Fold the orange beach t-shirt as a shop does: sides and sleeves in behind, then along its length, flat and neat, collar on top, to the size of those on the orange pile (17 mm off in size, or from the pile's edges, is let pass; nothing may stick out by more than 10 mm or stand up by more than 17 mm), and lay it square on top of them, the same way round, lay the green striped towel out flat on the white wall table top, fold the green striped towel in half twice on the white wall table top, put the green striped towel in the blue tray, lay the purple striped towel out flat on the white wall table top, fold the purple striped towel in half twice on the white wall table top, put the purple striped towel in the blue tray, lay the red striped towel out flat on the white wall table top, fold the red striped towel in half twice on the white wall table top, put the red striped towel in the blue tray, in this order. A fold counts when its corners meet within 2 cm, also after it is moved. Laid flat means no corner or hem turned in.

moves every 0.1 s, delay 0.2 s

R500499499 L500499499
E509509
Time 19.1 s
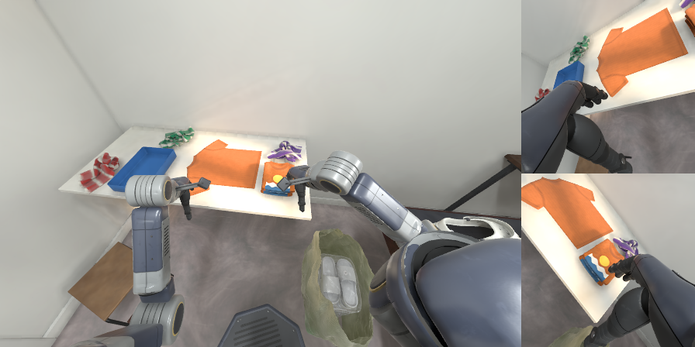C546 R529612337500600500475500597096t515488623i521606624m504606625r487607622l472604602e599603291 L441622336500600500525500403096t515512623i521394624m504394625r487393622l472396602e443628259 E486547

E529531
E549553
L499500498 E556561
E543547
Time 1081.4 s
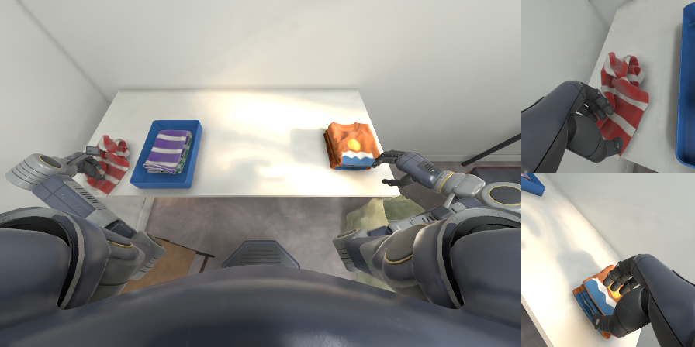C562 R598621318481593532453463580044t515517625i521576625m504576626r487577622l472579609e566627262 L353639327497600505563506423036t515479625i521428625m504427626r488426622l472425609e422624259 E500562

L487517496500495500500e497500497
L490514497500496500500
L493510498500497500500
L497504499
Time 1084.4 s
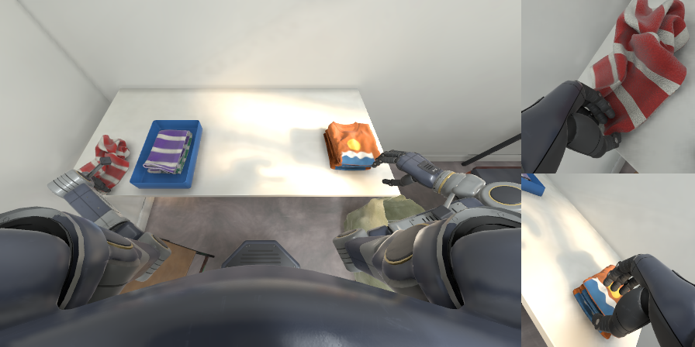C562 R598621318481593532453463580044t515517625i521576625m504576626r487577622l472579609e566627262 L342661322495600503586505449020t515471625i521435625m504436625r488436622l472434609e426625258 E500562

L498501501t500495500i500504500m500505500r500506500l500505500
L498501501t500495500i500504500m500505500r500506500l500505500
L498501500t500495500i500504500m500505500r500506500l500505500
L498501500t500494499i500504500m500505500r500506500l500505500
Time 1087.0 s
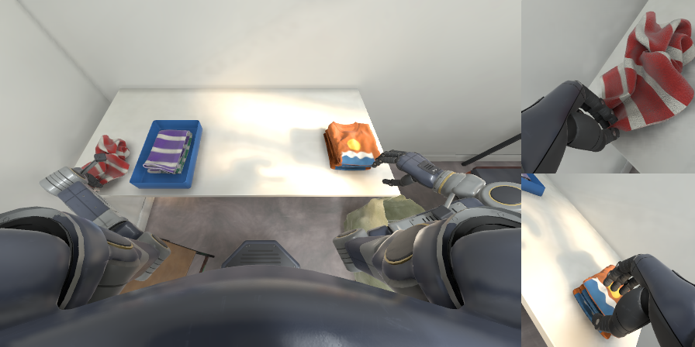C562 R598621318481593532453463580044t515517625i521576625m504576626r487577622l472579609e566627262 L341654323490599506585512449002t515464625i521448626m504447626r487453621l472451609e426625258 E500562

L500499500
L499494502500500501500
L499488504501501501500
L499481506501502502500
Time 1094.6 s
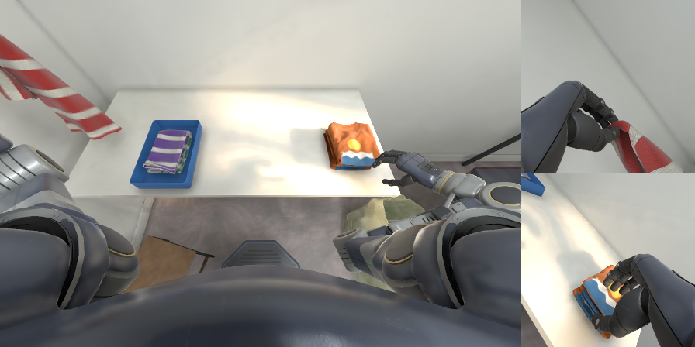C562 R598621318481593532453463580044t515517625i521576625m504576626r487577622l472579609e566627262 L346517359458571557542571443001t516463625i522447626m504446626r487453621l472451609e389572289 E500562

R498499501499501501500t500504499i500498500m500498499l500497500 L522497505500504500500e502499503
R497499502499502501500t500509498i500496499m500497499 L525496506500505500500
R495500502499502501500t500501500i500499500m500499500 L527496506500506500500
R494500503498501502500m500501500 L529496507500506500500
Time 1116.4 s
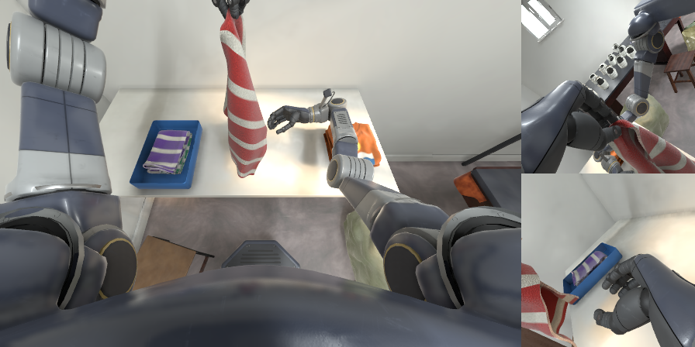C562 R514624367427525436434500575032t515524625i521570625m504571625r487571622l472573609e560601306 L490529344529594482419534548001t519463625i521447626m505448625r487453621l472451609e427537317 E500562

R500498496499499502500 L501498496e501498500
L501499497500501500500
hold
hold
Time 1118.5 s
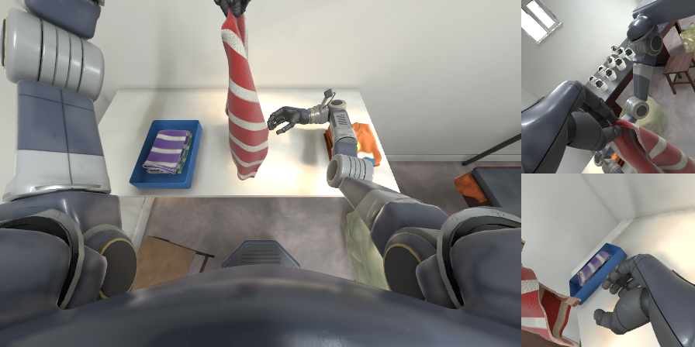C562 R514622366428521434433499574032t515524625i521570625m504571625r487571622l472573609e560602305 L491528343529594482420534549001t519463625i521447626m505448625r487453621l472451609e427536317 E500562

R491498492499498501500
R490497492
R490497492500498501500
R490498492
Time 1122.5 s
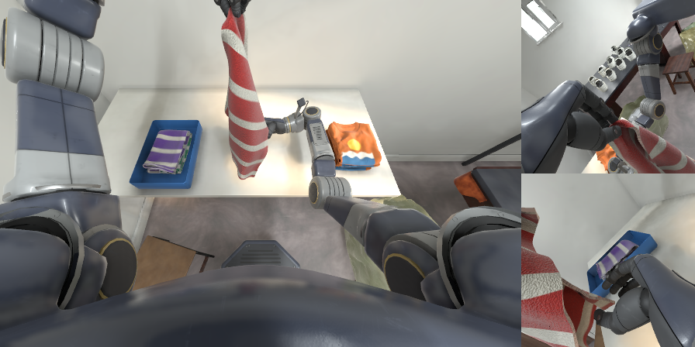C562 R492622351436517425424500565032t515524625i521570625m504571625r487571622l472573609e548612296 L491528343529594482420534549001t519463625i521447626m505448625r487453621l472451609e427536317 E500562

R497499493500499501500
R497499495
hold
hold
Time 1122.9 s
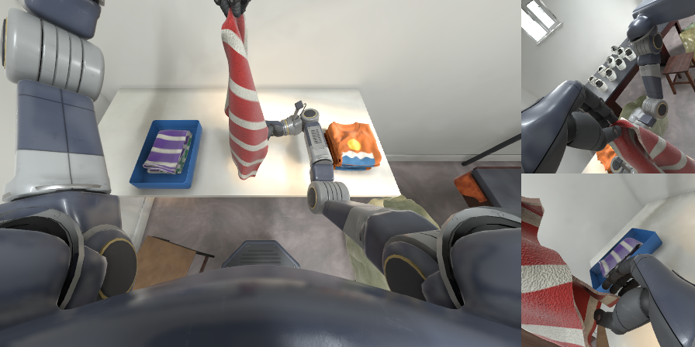C562 R491622348437517424423500564032t515524625i521570625m504571625r487571622l472573609e548614293 L491528343529594482420534549001t519463625i521447626m505448625r487453621l472451609e427536317 E500562

hold
Rt500505500i500495500m500495500r500494500l500495500
hold
Rt500505500i500495500m500495500r500494500l500495500
Rt500505500i500495500m500495500r500494500l500495500
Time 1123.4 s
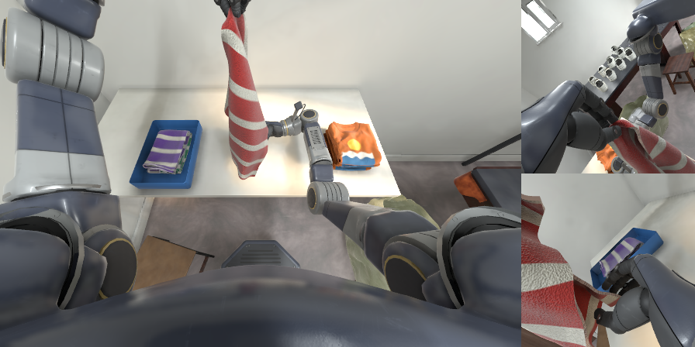C562 R490622347437517424423500564027t515526625i521568625m504568625r487568622l472571609e547614293 L491528343529594482420534549001t519463625i521447626m505448625r487453621l472451609e427536317 E500562

Rt500504500i500495500m500495500r500494500l500494500
Rt500504500i500495500m500495500r500494500l500494500
Rt500505500i500495500m500495500r500494500l500494500
Rt500505500i500495500m500495500r500494500l500494500
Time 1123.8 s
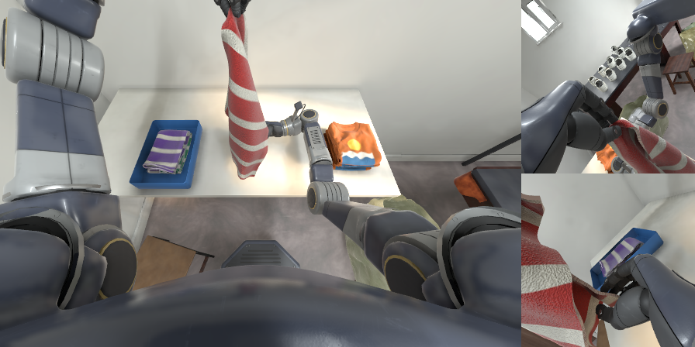C562 R490622347437517424423500564015t515532625i521561625m504562625r487560622l472564609e547614293 L491528343529594482420534549001t519463625i521447626m505448625r487453621l472451609e427536317 E500562

Rt500505500i500494500m500495500r500494500l500494500
Rt500505500i500494500m500495500r500494500l500494500
Rt500505500i500494500m500495500r500494499l500494500
Rt500506500i500493499m500495500l500494500
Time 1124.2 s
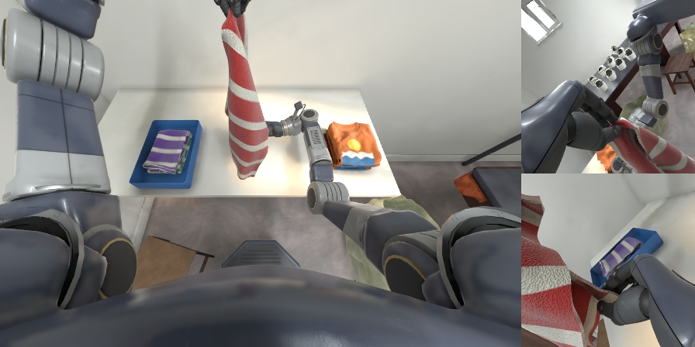C562 R490622347437517424423500564003t515537625i521555626m504555625r487553622l472556610e547614293 L491528343529594482420534549001t519463625i521447626m505448625r487453621l472451609e427536317 E500562

Rt500509499i500493498m500494500r500497500
Rt500506498i500495498m500498499
Rt500514496i499492498m500496498
Rt501521493i499489496m501495497
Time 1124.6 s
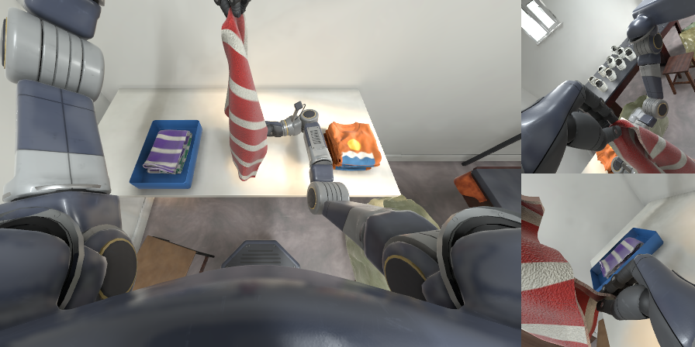C562 R490622347437517424423500564000t515537626i521552626m504551627r487547622l472549610e547614293 L491528343529594482420534549001t519463625i521447626m505448625r487453621l472451609e427536317 E500562

Rt502525491i499487495m501494497
hold
R501499499
R501498499m500494497
Ri496487495
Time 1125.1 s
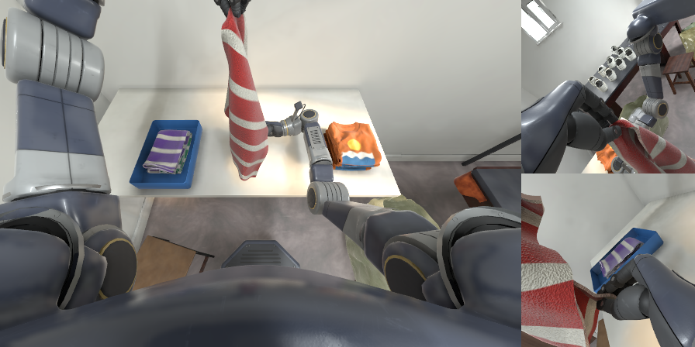C562 R490622347437517424423500564000t517539626i523551626m504551626r487547622l472549610e547614293 L491528343529594482420534549001t519463625i521447626m505448625r487453621l472451609e427536317 E500562

R500499499
hold
R500499499
hold
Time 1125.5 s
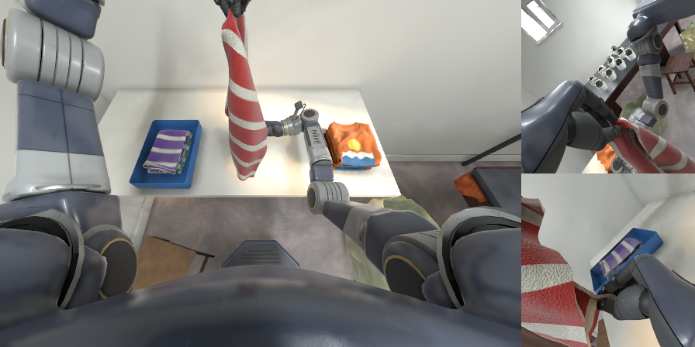C562 R490622347437517424423500564000t516539626i521552626m503549625r487547622l472549610e547614293 L491528343529594482420534549001t519463625i521447626m505448625r487453621l472451609e427536317 E500562

hold
hold
hold
hold
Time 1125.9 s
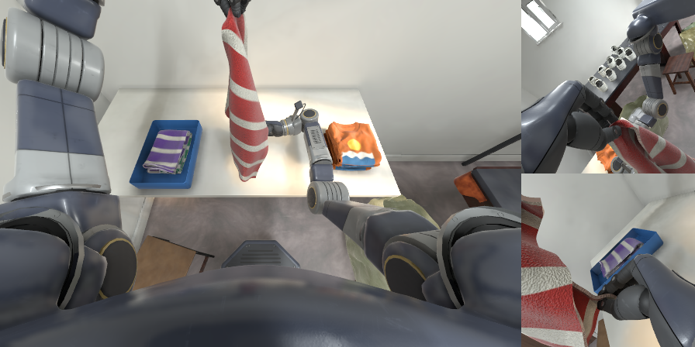C562 R490622348437517424423500564000t515539626i521552626m503549625r487547622l472549610e547614293 L491528343529594482420534549001t519463625i521447626m505448625r487453621l472451609e427536317 E500562

hold
hold
hold
hold
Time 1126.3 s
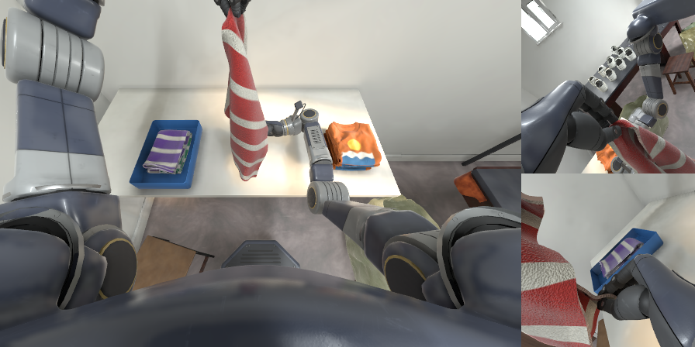C562 R490622348437517424423500564000t515539626i521552626m503549625r487547622l472549610e547614293 L491528343529594482420534549001t519463625i521447626m505448625r487453621l472451609e427536317 E500562

hold
hold
hold
hold
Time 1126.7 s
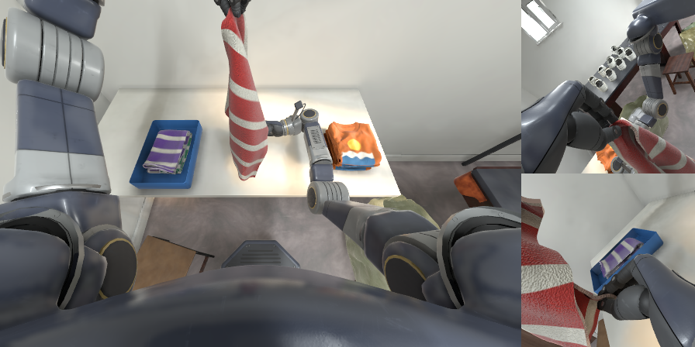C562 R490622348437517424423500564000t515539626i521552626m503549625r487547622l472549610e547614293 L491528343529594482420534549001t519463625i521447626m505448625r487453621l472451609e427536317 E500562

hold
hold
hold
hold
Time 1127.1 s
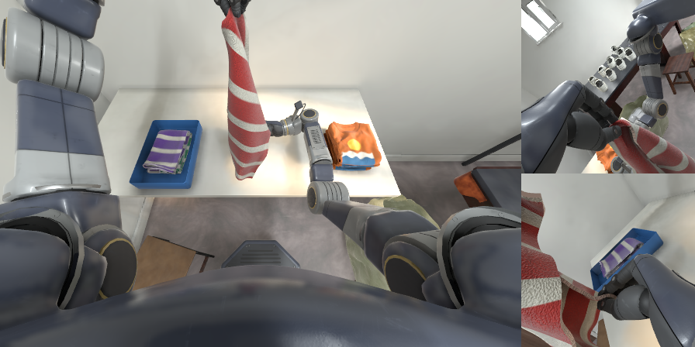C562 R490622348437517424423500564000t515539626i521552626m503549625r487547622l472549610e547614293 L491528343529594482420534549001t519463625i521447626m505448625r487453621l472451609e427536317 E500562

hold
hold
hold
hold
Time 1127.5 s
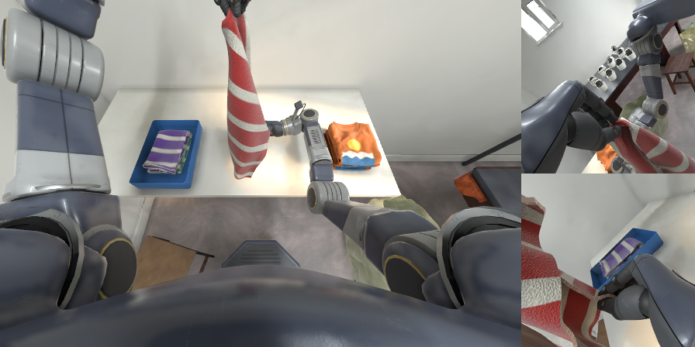C562 R490622348437517424423500564000t515539626i521552626m503549625r487547622l472549610e547614293 L491528343529594482420534549001t519463625i521447626m505448625r487453621l472451609e427536317 E500562

R504498501502501498500 L497500499500498499500
R508497503504503497500 L492501501500495499500
R512495505505504496500 L488502502499492498500
R515494506507505495500 L485503503498490497500
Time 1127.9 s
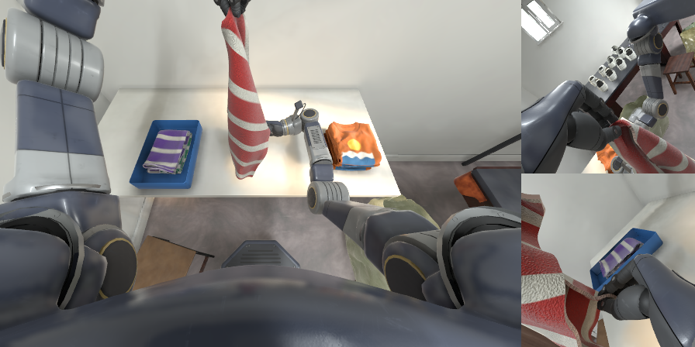C562 R491622348437518425424500565000t515539626i521552626m503549625r487547622l472549610e547614293 L490528343530594482420535549001t519463625i521447626m505448625r487453621l472451609e426536317 E500562

R518492508508507494500 L482505504498488496500
R519490508509507494500 L481506505499487496500
R520489508510507494500 L481507506499487497500e474512488
R519489508509508494500 L482508506499487497500
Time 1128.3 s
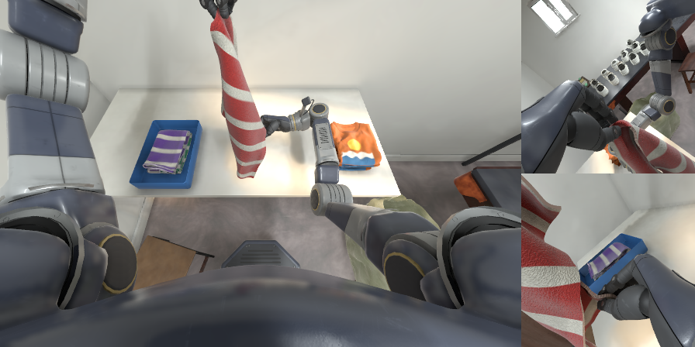C562 R497620352432530433429499571000t515539626i521552626m503549625r487547622l472549610e550615292 L484530345536592485415539535001t519463625i521447626m505448625r487453621l472451609e417541314 E500562

R518488508509508494500 L483509505499486497500
R518487508509507494500 L483509505500486497500
R517487508510508493500 L483509506500487497500
R516486507510508494500 L484510506500487497500
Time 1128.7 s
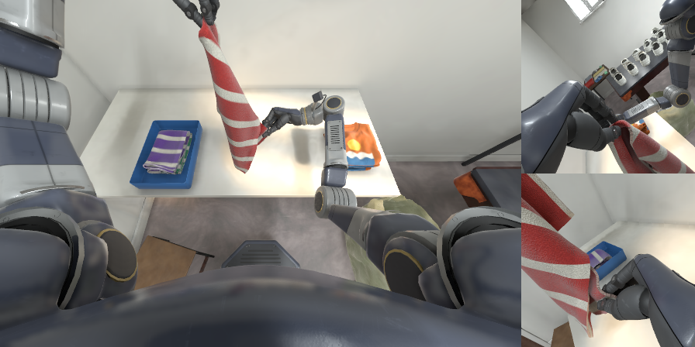C562 R505616356429545446438494578000t515539626i521552626m503550625r487547622l472549610e553616290 L476534349543590492412544517001t519463625i521447626m505448625r487453621l472451609e405548308 E500562

R517485506509508494500 L484512506500487498500
R517484506509508494500 L483513506500487498500e483512484
R517483507510508494500 L482514506500487498500
R518481507510508493500 L482516506500487498500
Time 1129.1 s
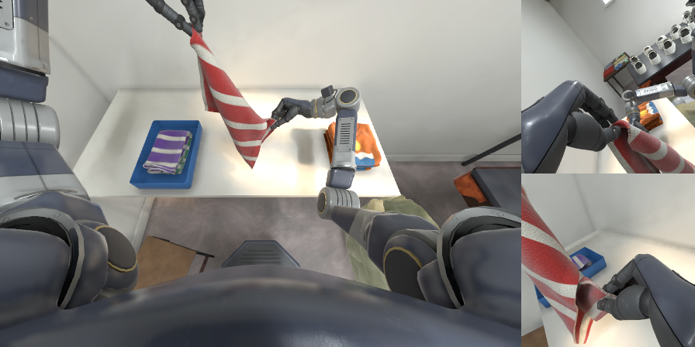C562 R513611361429559463447489584000t515539626i521552626m503550625r487547622l472549610e555617289 L469539353547588501412548499001t519463625i521447626m505448625r487453621l472451609e397555302 E500562

R518480506510508493500 L482518507501488498500
R517479506510509494500 L482519507501488498500
R516478507509509494500 L483520507500487499500
R515477506509508493500 L485520507500487499500e490514482
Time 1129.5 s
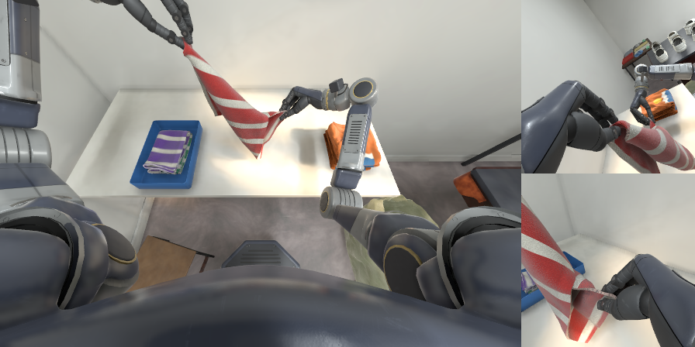C562 R520604365432571481456481588000t515539626i521552626m503550626r487547622l472549610e557617290 L461546356549586510415550482001t518463625i521447626m505447626r487453621l472451609e390563294 E500562

R513477505509508493500 L487521507501487499500
R511477505509508494500 L489521506501487499500
R508477505509507494500 L492521506501488499500
R506477505509507494500 L494522506500488500500
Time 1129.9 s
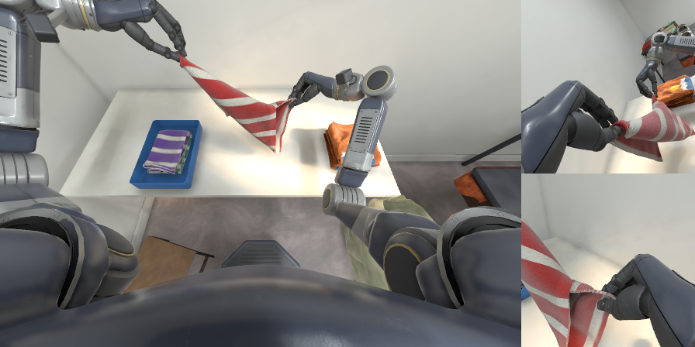C562 R527594369438579500465472589000t515539626i521552626m503550626r487547622l472549610e559615291 L453555361548585520422552466001t518463625i521447626m505447626r487453621l472451609e386570285 E500562

R503477504509507494500 L498522506500487500500e497512486
R500477503509507494500e502495506 L500522505500486500500e496510485
R499476503509507494500 L501522505499486500500e498509488
R499476503508507494500 L502523505498487499500e499509490
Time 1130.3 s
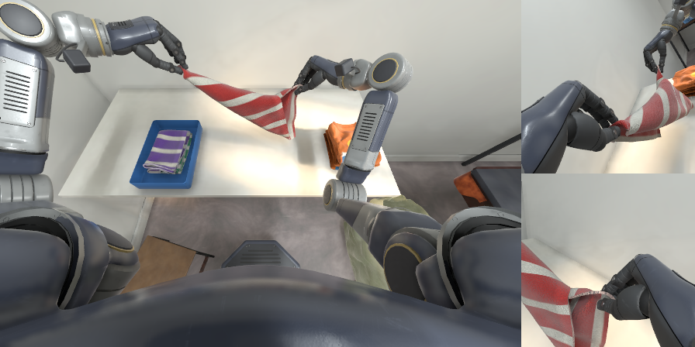C562 R530585372447583518472463589000t515539626i521552626m503550626r487547622l472549610e559613294 L450565364544585530430553452001t518463625i522447626m505447626r487453621l472451609e384577278 E500562

R497476503508506494500 L502523506497487499500
R497476503508506494500 L502524506496486498500
R497475503508506494500 L502524506496486497500
R496475502508506494500 L502525505496486497500
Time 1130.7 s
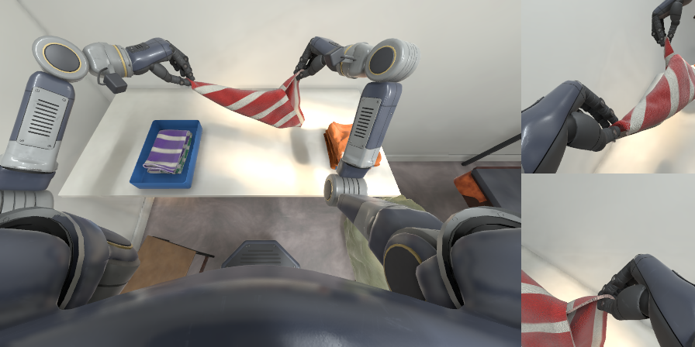C562 R529574375457584533477455586000t515539626i521552626m503550626r487547622l472549610e559610298 L450575368538585535442552437001t517463625i522447626m504447626r487453621l472451609e383581273 E500562

R496475501508506494500 L502524504495487497500e501505496
R495476501507505495500 L502523503495487496500e502505497
R495477501506505496500 L502523502495488495500e504509497
R496478501505505496500 L503522501495488495500e506513498
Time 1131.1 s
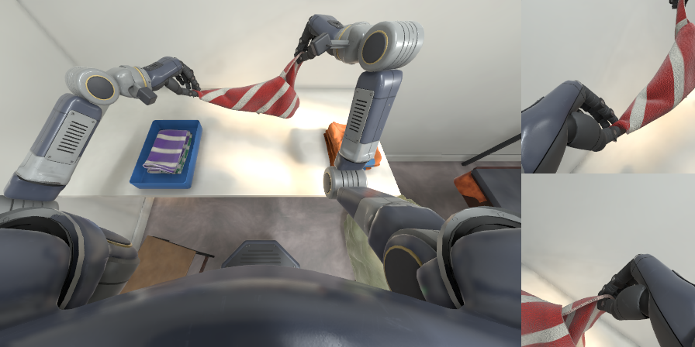C562 R527564377469583546480447582000t515539626i521552626m503550626r487547622l472549610e558606302 L451587370535586537459549423001t517463625i522447626m504447626r487453621l472451609e384584270 E500562

R495479501505505497500 L504520500495488495500e508516500
R494479500505504498500 L506519500495489495500e510518501
R492480500504504498500 L510519499495490494500e513520502
R490480499504504498500 L513519499494491493500
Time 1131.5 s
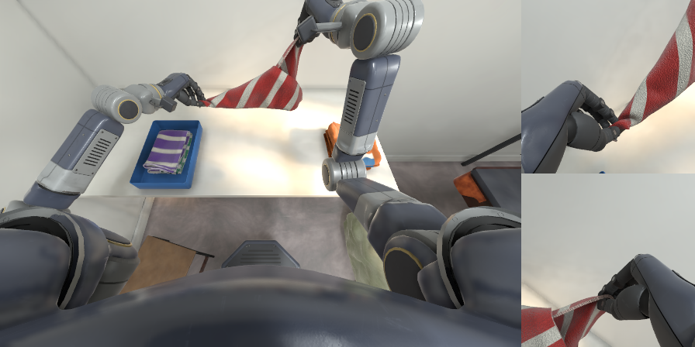C562 R525554378478580555483441579000t515539626i521552626m503550626r487547622l472549610e556601307 L452597371535586537478545414001t517463625i522447626m504447626r487453621l472451609e386590269 E500562

R488481499504504498500 L516519499493491492500
R487482500504504498500 L519518500493491491500
R486482499503504498500 L522517500493492490500
R485482499503503498500 L523517499493493490500
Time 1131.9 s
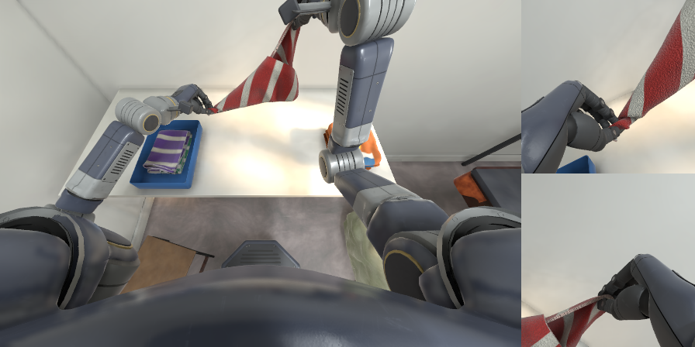C562 R521546379484577561486437576000t515539626i521552626m503550626r487547622l472549610e553595311 L457606372539586534495539408001t516463625i522447626m504447626r487453621l472451609e392599270 E500562

R485484499503503499500 L523516499494494490500
R486486498502503500500 L521513499495496491500e515512505
R489489498501502500500 L517509499496497493500e510507504
R492492498501501500500 L512507499497498494500
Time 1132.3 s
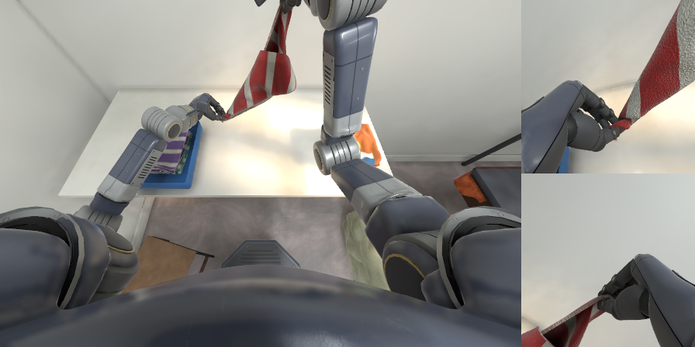C562 R514538379489575565488434574000t515539626i521552626m503550626r487547622l472549610e548589314 L467613372549582530511528405001t516463625i522447626m504446626r487453621l472451609e402608271 E500562

R497495499 L507503499
hold
L501499499500500500500
hold
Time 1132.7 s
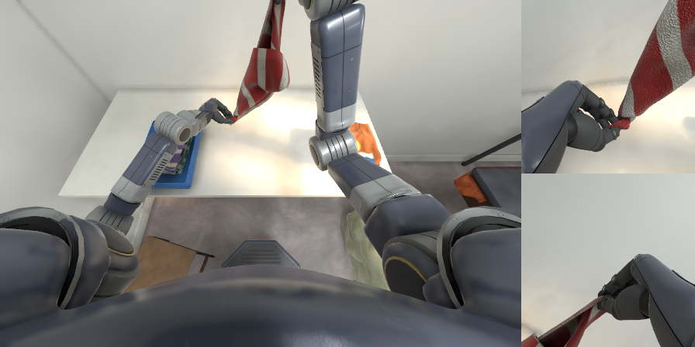C562 R510535379491574566489433574000t515539626i521552626m503550626r487547622l472549610e545586315 L473616372555579528516523404001t516463625i522447626m504446626r487453621l472451609e405610272 E500562

hold
hold
hold
R502500498 L501499500
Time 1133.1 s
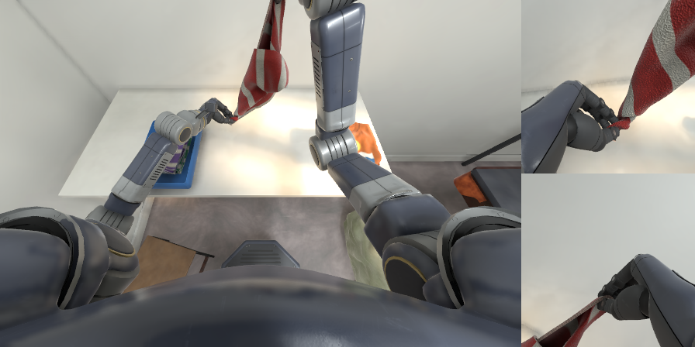C562 R510535379490574566489433574000t515539626i521552626m503550626r487547622l472549610e545586315 L473616372555579528516523404001t516463625i522447626m504446626r487453621l472451609e405610272 E500562

hold
hold
hold
hold
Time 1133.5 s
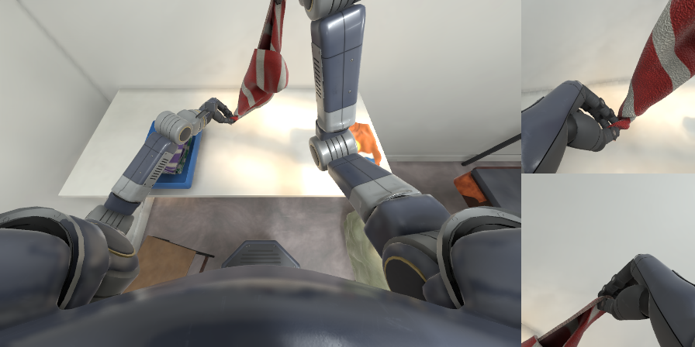C562 R511535379490574566489433574000t515539626i521552626m503550626r487547622l472549610e545586315 L473616372555579528516523404001t516463625i522447626m504446626r487453621l472451609e405610272 E500562

hold
hold
hold
hold
